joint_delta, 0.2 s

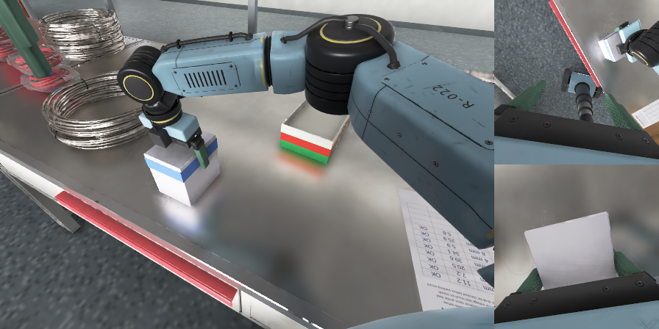R joints 95 4 -102 69 89 -84 111, 524 -8 93, 12 -13 -98, -72 -69 0, 101. L joints 128 37 -94 98 -57 104 -116, 384 163 369, 0 0 -100, 0 -100 0, 110. Torso joints 241. Camera 99 -25 456, 68 -22 -70, -31 -95 0

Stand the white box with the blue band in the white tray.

R500500500500500500500496
